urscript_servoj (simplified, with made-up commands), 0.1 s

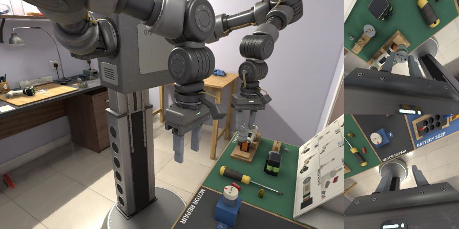R joints 112 31 -114 119 -70 11 -9, 463 -216 1010, 0 0 -100, 9 -100 0, 54. L joints 109 17 -124 122 -56 1 -31, 427 149 941, 0 -1 -100, -65 -76 0, 36. Torso joints 762. Base. Camera 744 -547 1291, -65 65 -39, 70 71 1
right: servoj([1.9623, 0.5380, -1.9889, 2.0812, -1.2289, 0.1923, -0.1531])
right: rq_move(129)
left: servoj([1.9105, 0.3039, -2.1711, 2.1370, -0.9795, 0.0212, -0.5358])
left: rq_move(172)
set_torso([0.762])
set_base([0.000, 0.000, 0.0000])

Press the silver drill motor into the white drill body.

right: servoj([1.9600, 0.5368, -1.9899, 2.0811, -1.2283, 0.1896, -0.1522])
left: servoj([1.9476, 0.4436, -2.2065, 2.2163, -0.9965, 0.0141, -0.6717])
left: rq_move(255)
set_torso([0.763])
